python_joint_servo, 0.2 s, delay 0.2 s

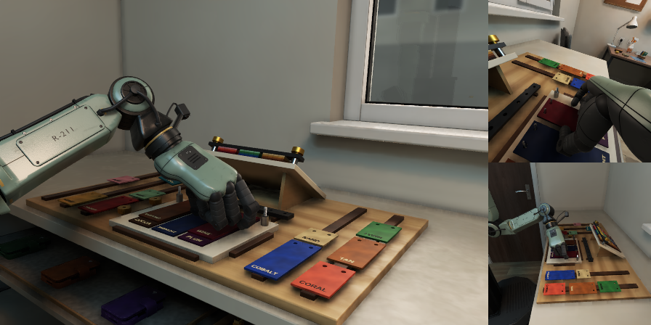R joints 24 -2 117 -35 -89 83, 461 -295 34, 35 -12 -93, -30 -95 1, 32, tips 22 21 133, 21 92 135, 8 52 85, -13 50 76. Torso joints 623. Camera -167 -533 277, 93 31 -20, 32 -95 3
arm.servo_j([0.427, -0.029, 2.036, -0.603, -1.549, 1.449])
arm.gripper.move(0.032)
arm.move_thumb(0.022, 0.021, 0.133)
arm.move_index(0.021, 0.092, 0.135)
arm.move_middle(0.008, 0.052, 0.085)
arm.move_ring(-0.013, 0.050, 0.076)
torso.move(0.623)

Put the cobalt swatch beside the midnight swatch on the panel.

arm.servo_j([0.427, -0.053, 1.961, -0.607, -1.468, 1.506])
arm.gripper.move(0.033)
arm.move_thumb(0.021, 0.020, 0.133)
arm.move_middle(0.008, 0.052, 0.089)
arm.move_ring(-0.013, 0.048, 0.080)
torso.move(0.656)
